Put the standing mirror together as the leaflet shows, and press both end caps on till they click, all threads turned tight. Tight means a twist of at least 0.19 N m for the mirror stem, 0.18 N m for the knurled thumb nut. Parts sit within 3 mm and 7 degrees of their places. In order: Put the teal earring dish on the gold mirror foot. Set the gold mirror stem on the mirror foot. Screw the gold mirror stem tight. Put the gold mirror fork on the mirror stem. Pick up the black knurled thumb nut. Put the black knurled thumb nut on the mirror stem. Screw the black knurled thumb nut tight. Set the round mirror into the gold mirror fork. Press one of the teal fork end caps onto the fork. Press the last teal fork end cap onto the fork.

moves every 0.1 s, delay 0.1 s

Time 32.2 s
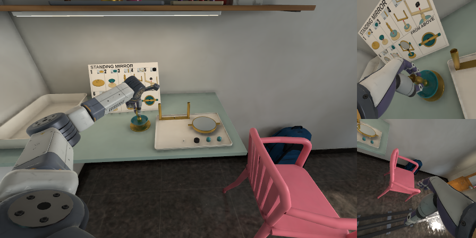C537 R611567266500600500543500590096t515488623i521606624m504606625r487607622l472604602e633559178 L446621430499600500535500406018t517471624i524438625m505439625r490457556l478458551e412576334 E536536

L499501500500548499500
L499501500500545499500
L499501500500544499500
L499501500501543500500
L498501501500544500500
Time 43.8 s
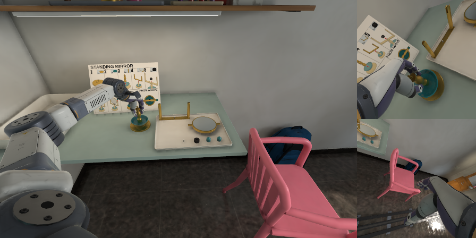C537 R611567266500600500543500590096t515488623i521606624m504606625r487607622l472604602e633559178 L445622429499600500468500405023t515473624i525435626m507435626r490458556l478459551e406572331 E536536

L500500501500452500500
L500500501500447500500m500501499
L501500501501444500500
L501500501500443501500
L501500500500443501500e554509526
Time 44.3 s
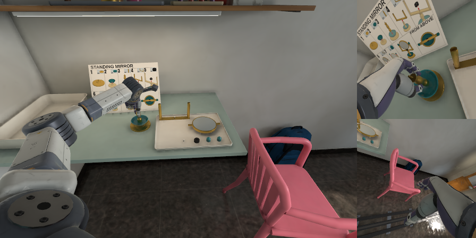C537 R611567266500600500543500590096t515488623i521606624m504606625r487607622l472604602e633559178 L445622429501600500550500413022t515473624i525435625m507436625r490458556l478459551e414576336 E536536

L501500500499444500500t501498499
L501500500499450500500
L502501500499460500500t502496499
L501501499499466501500m500499501
L500500499499472500500
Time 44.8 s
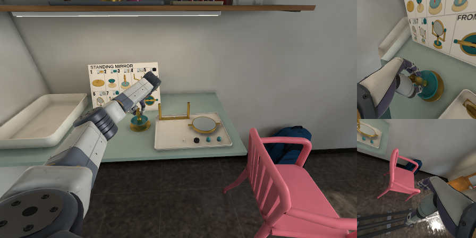C537 R611567266500600500543500590096t515488623i521606624m504606625r487607622l472604602e633559178 L445621430500600501598500483023t515473624i525435625m507436625r490458556l478459551e440577347 E536536

L500500499500483500500
Lt501497500
hold
hold
L500500500499501501500t501500500i499501500m500504499r500501505l500502504
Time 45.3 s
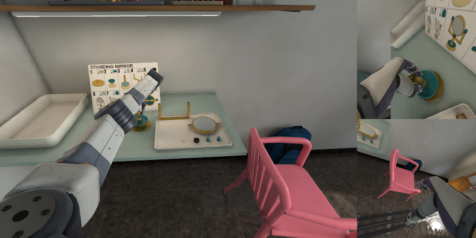C537 R611567266500600500543500590096t515488623i521606624m504606625r487607622l472604602e633559178 L445621430500600501600500509022t515472624i525435625m507435626r490458556l478459551e453573350 E536536

Lt500501500i499504500m500506499r500502510l500502509
L500501500499502500500m500506499
L500501500500503500500i500503500m500500499
L501501500500505500500i500499500m499502499
L501500500500510500500t500494499i499500500m499503499l501500499
